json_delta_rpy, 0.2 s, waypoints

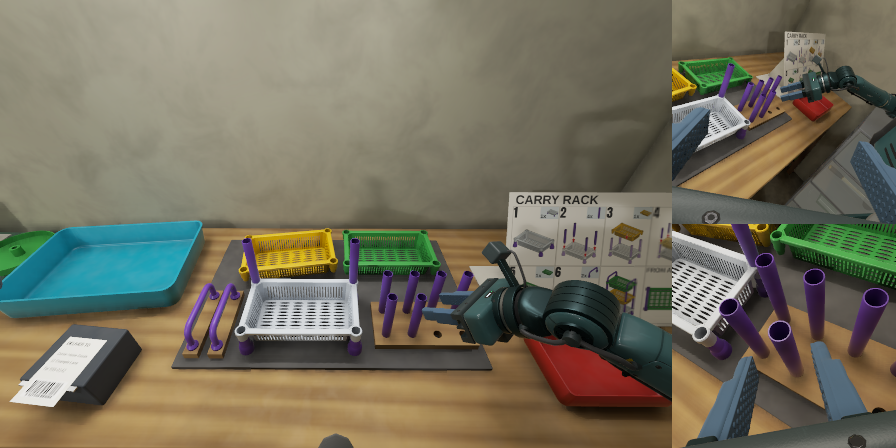R 441 -184 933, 57 48 -67, 64 -77 0, 42. L 236 273 1182, 49 -83 -25, -81 -55 22, 110. Base. Head 0 36. Camera 117 0 1352, 81 0 -59, 0 -100 0

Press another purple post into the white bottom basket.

{"right": {"position": {"x": 5.2, "y": 3.9, "z": -13.6}, "rotation": {"roll": -0.1, "pitch": 0.0, "yaw": 0.0}}, "left": {"position": {"x": 0.1, "y": 0.0, "z": -0.1}}, "base": {"forward": -0.1, "left": -0.1, "turn_left": 0.0}, "head": {"pan": 0.1, "tilt": 0.0}}
